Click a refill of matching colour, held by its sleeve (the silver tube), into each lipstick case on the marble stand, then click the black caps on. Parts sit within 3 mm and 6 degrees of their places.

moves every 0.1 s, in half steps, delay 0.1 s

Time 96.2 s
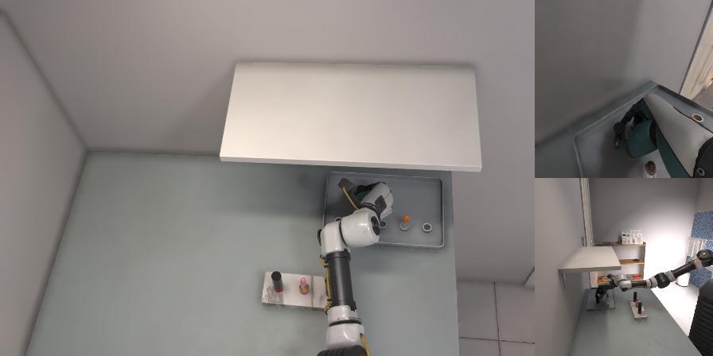C558 R529848451467575558587500550012t515528624i515565625m506543574r490540566l479539559e508819331

Rt500501500i500498500
Rt500506499i501494498m500500498r500500498l500500499
Rt501510497i502490496m500500497r500500497l501500497
Rt501511497m500500497
Rt501512497i502490497m500500497r500500497
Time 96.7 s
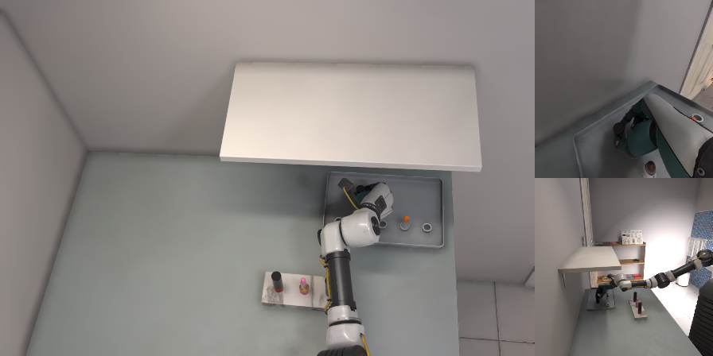C558 R529848451467575558587500550010t515529624i516562625m506544572r490540564l479539557e508819331

Rm500500497r500500497l501500497
Rm500500497
Ri501489497m500500497r500500497
Rm500500497r499500497l500500498
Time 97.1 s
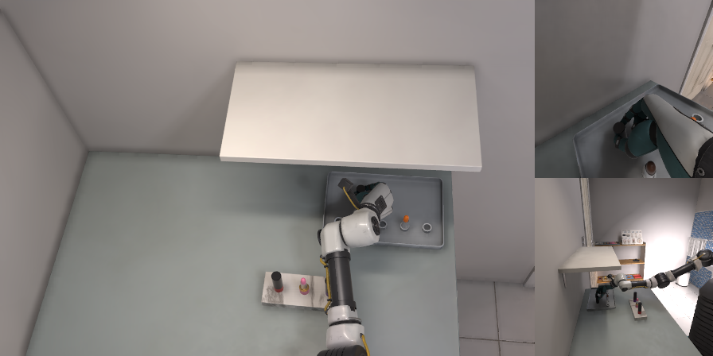C558 R529848451467575558587500550009t515530624i516563625m506544569r491540561l480539554e508819331

hold
R497484493m500500497r500501497l500501498
R493466483
R484450466500504500500
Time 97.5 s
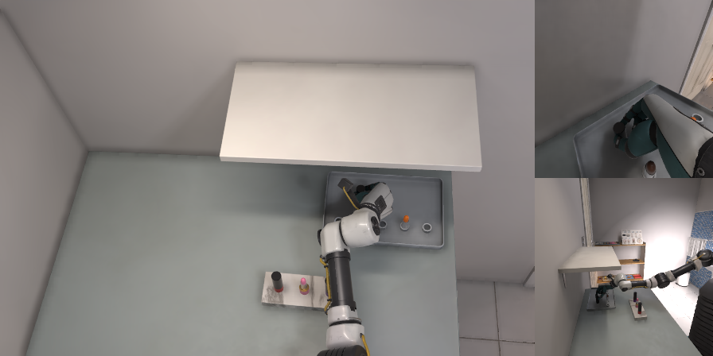C558 R528847451467575558587500550009t515530624i516563625m506544565r490540558l479540552e510820330

R467446442500510500500m500501498r499501499l500501499
R453450424501516502500
R443454409501522502500
R435454401499526503500r500502499l500501500
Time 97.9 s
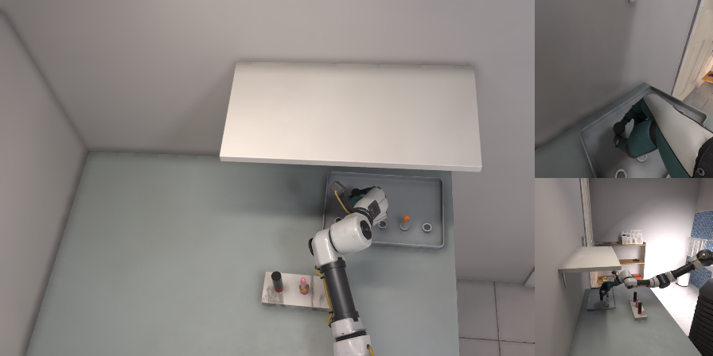C558 R522838440471574561590500543010t515530624i516563625m506545563r490541557l479541551e516827321

R432458398499528503500
R429460397499530503500
R431462397498532501500
R430464395498534501500
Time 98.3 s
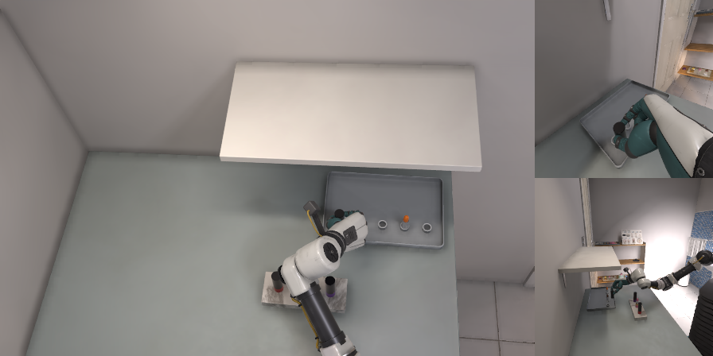C558 R510830421483574565597501524010t515530624i516563625m506545563r490543556l478542551e511835315

R428466395499534503500
R428470395499534503500
R432472398499532503500
R439478404498528501500
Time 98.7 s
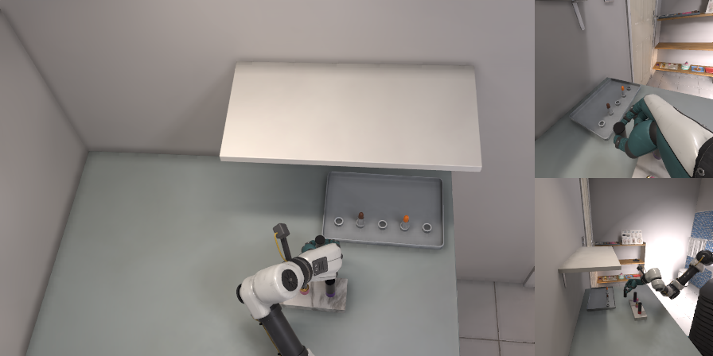C558 R498824401497574567600503502010t515530624i516563625m506545563r490543556l478542551e490843311

R453490424498520501500
R470500448498512501500
R487502473
R495500489500502500500
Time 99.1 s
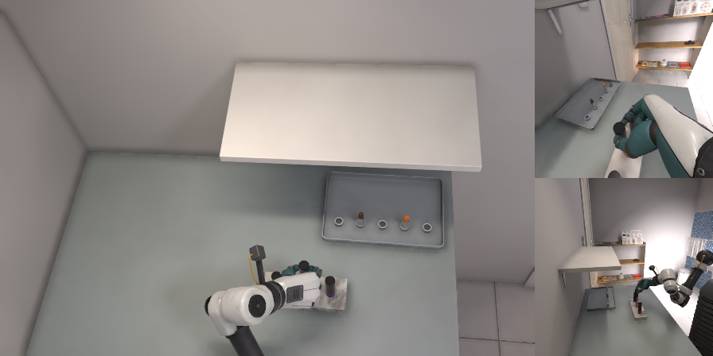C558 R490823387504575566599503490010t515530624i516563625m506545563r490543556l478542551e478846307

hold
hold
hold
hold
hold
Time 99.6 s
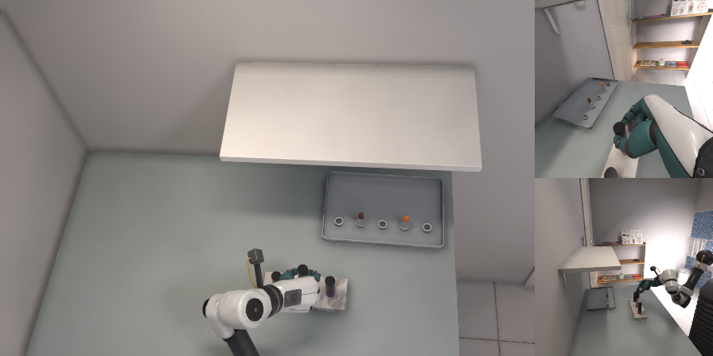C558 R490823387505575566599503489010t515530624i516563625m506545563r490543556l478542551e477846307

R497496499
hold
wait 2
R498500496501500497500
R497504497500500496500
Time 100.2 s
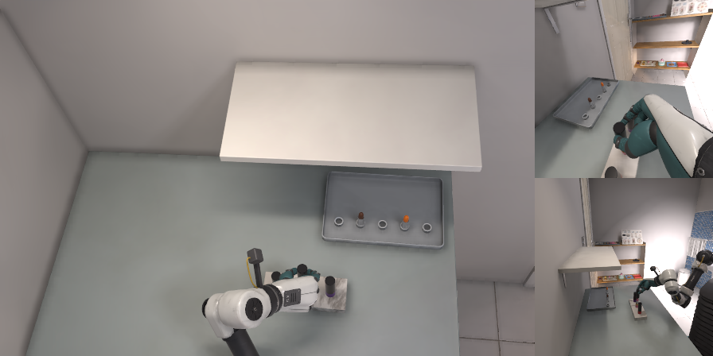C558 R490823387505574567599503490010t515530624i516563625m506545563r490543556l478542551e477846307

R497514497
R498522496
R498530496
R498528496
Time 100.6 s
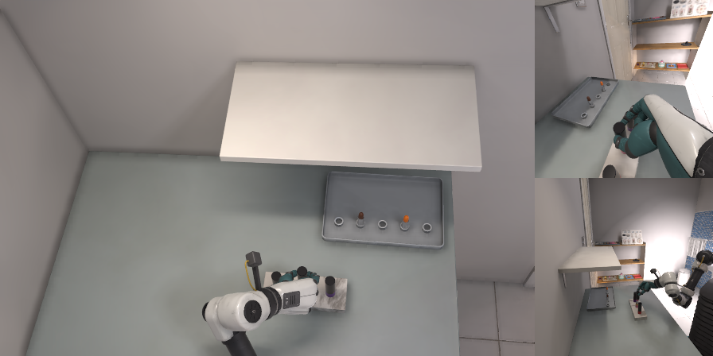C558 R489828387506575566599501489010t515530624i516563625m506545563r490543556l478542551e477848303

R498524496
R499518498t502511497
R499510498
hold
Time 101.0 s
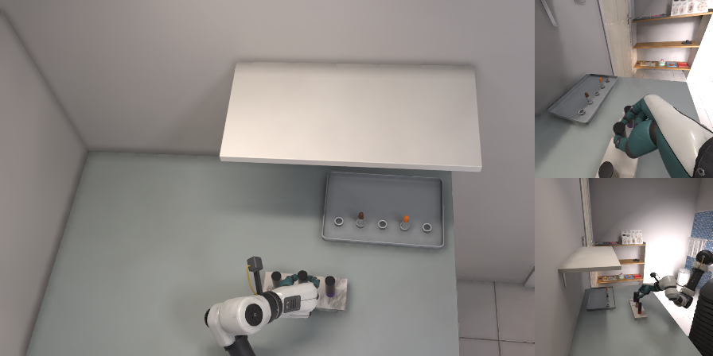C558 R489832387506575566599501490010t516530624i516563625m506545563r490543556l478542551e478849300

hold
hold
R499500498499500498500
R499504498498500496500
R498508496
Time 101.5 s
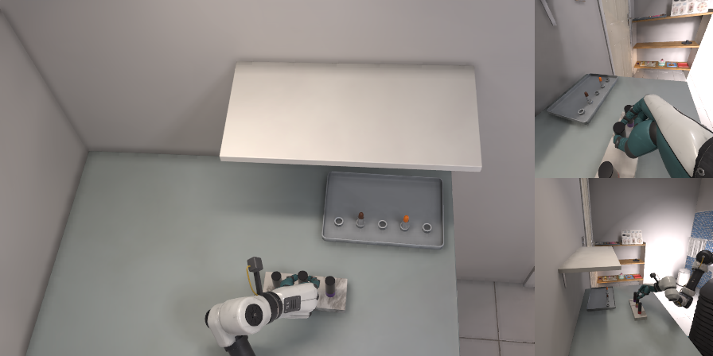C558 R490833387507575566599500489010t516530624i516563625m506545563r490543556l478542551e478849300

R498508496
R499506498
R499504498
R499504498
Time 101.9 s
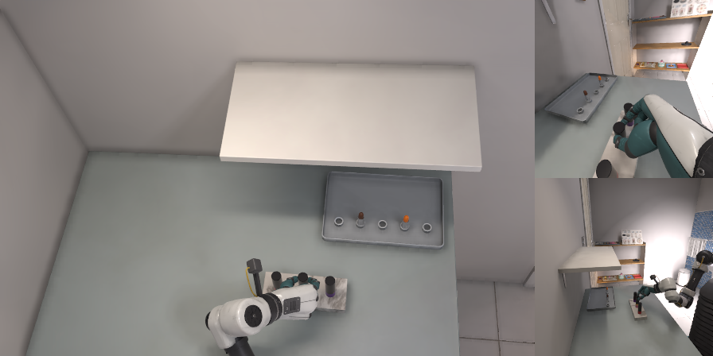C558 R490835387507575566599500489010t516530624i516563625m506545563r490543556l478542551e478850299

R498504496
R498504496
R499504498
R499502498
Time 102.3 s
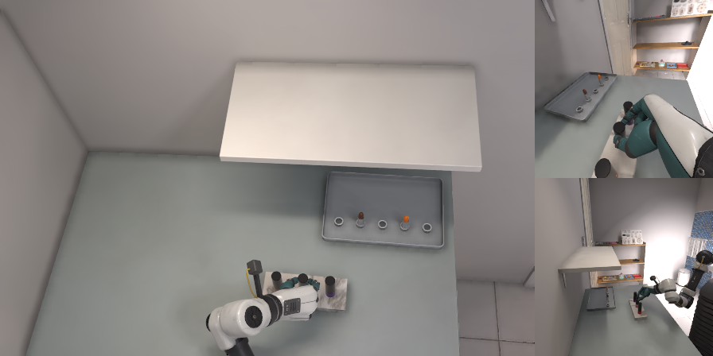C558 R489837387507575566599500490010t516530624i516563625m506545563r490543556l478542551e479850298

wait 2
Rt500509498i501492498
Rt500503499i500497499
Rt500499500i500501500
Rt500497500i500503500
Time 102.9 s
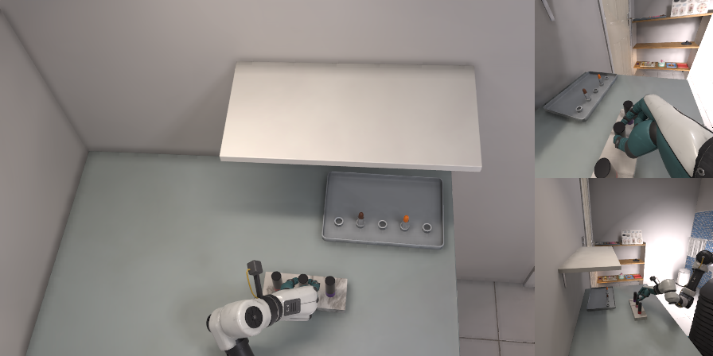C558 R489837387507575566599500489011t516529624i515564625m506545563r490543556l478542551e479850298

Rt500495500i500505500
Rt500492500i500508500m500499505r500498504l500500503
Rt500495500i500506500m500499506r500499504l500499503
Rm500500507r500498507l501498506
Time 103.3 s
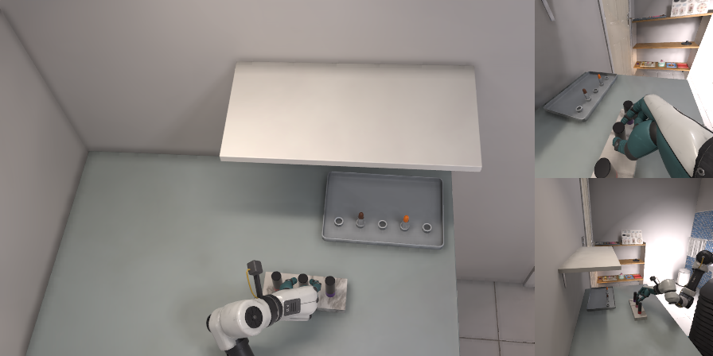C558 R489837387507575566599500489020t516523624i515570625m506544565r490542558l478541552e479850298

Rt499500500m500500506l500499503
Rm500500505r500500503l500500503
Rm500500502r500500502l500500502
Rm500500502r500500502
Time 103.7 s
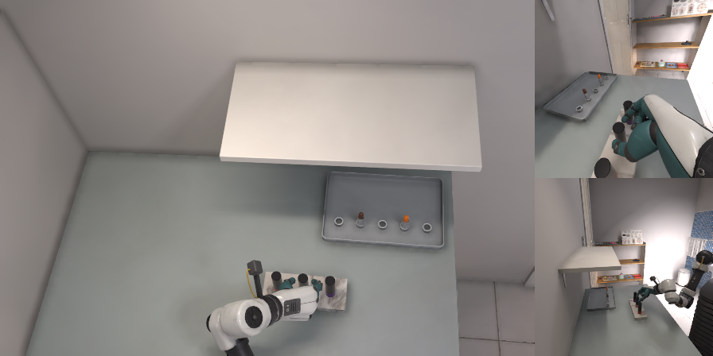C558 R489837387507575566599500489022t515522624i515572625m506544573r490541564l478540558e479850298

hold
R499488498r500500502l500500501
R501478497t500505500i500496500l501499501
R501466497
R497462497i500496500
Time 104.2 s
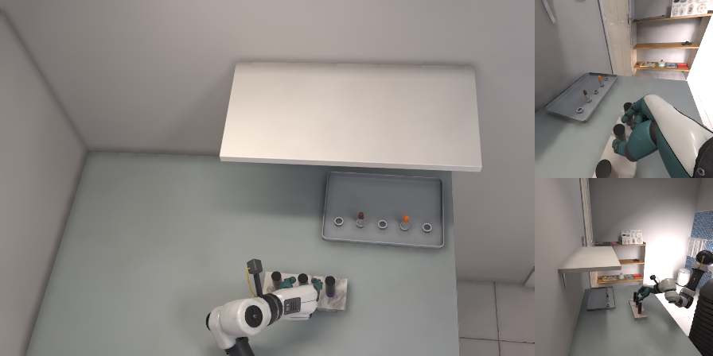C558 R490834387507575566599500489017t515525624i515570625m506544574r490541566l479539559e478850300

R489468500t500503500i500495500
R481480501t500503499i500496499r500500499
R477494503t500502500i500497500r500499500
R479500502t500503499i500497499r500500499
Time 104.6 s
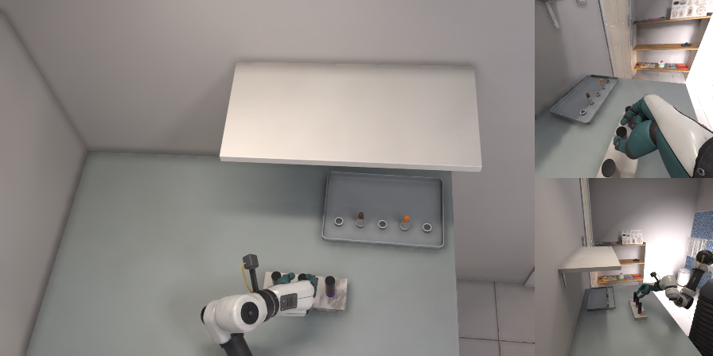C558 R487830388507575566599500489011t515529624i516565625m506544574r490540566l479539559e474848302

R485508500t500500501i500500501r499500500
R495510498t500502500i500497500
R499514498t500498501i500502501
R499516498t500499500i499501500
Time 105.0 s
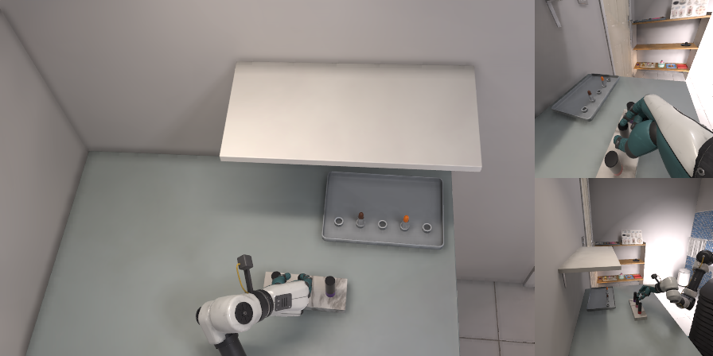C558 R485832388508574566599499489009t515530624i516563625m506544574r490540566l479539559e473848301

R497522499r501500500
R497528499i498503500
R497532499i498505501
R497532499i497505501
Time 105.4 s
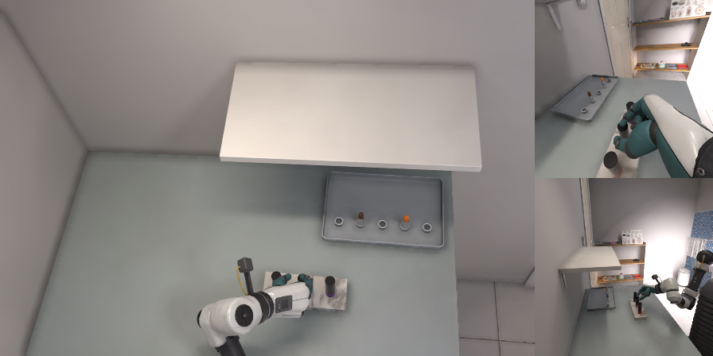C558 R486832388509573568599499489010t515528624i517562624m506544574r490540566l479539559e473849299

Ri497506502
R494530502i496507502
Ri495508502
hold
Ri495509502
R494526500i495510503
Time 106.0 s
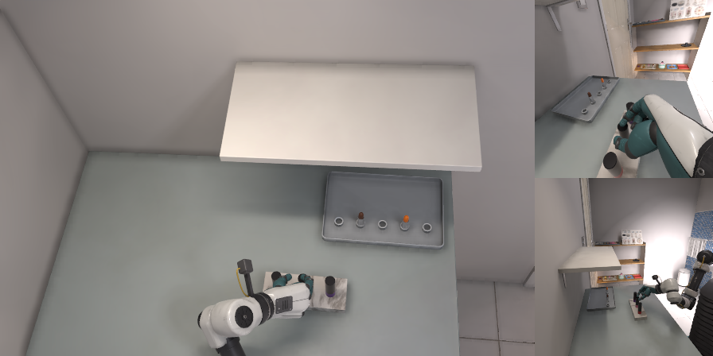C558 R486832388509573568599498489010t515528624i517562624m506544574r491540566l479539559e473849299

R494516500i494510503
R496506500i494510502
R498494501i494510501
R498484494i494509501
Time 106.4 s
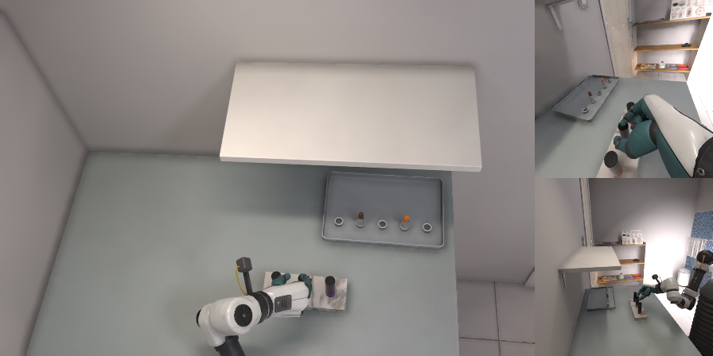C558 R485832388508574567599499490011t515528624i515565626m506544574r491540566l479539559e473849301

R498472484i495509501
R497470477i498500499
Ri501494498
Ri501493498
